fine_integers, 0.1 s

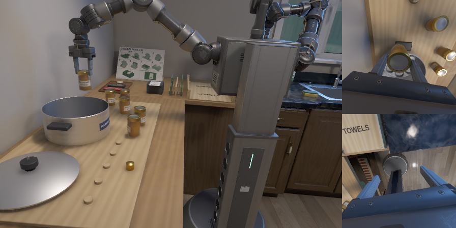R 353 -159 334, 0 0 -100, 0 -100 0, 110. L 14 832 256, 1 -1 -100, -24 -97 0, 58. Base. Camera -1102 469 508, 93 -6 -37, -4 -100 7
35303,-15935,33438,-31404,5,0,11000,1368,83208,25563,31146,-3837,210,5813,0,0,0

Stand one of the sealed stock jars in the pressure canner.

35289,-15968,33438,-31397,4,-19,11000,-4059,82310,25437,31313,1766,34,4602,-2,0,2
